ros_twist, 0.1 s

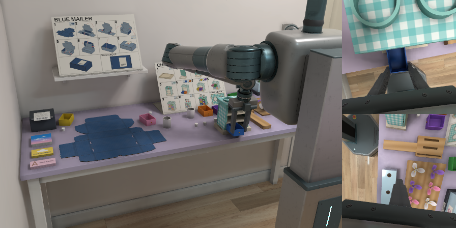R 569 -325 218, 0 0 -100, 100 -2 0, 0. L 409 21 51, 10 0 -99, -2 -100 0, 56. Base. Camera -877 820 762, 87 -30 -39, -33 -95 1

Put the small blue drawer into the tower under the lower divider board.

right_twist: {linear: {x: 0.000, y: 0.000, z: 0.000}, angular: {x: 0.00, y: 0.00, z: 0.00}}
right_gripper: {position: 0.000}
left_twist: {linear: {x: 0.000, y: 0.000, z: 0.000}, angular: {x: 0.00, y: 0.00, z: 0.00}}
left_gripper: {position: 0.054}
cmd_vel: {linear: {x: 0.000, y: 0.000}, angular: {z: 0.00}}
